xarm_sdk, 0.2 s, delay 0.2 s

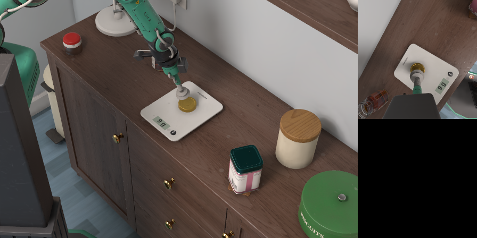R 374 -439 79, 16 -23 -96, -97 14 -20, 40. Camera -922 -488 1383, 67 3 -74, 5 -100 0
arm.set_servo_cartesian([374.3, -439.2, 78.9, -168.2, -11.7, -100.6])
arm.set_gripper_position(850)

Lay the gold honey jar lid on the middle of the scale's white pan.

arm.set_servo_cartesian([351.3, -406.7, 116.9, -159.7, -19.1, -102.7])
